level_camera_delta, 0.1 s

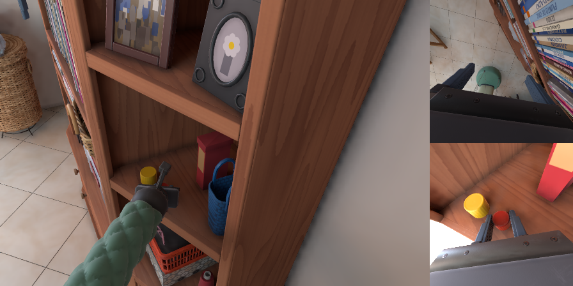R -97 733 654, 5 59 81, 100 0 -6, 35. L -642 413 1100, 0 100 0, 96 0 -27, 110. Camera 754, 5 64 77, 100 -7 0

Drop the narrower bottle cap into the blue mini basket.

R500500500500500500494 L500500500
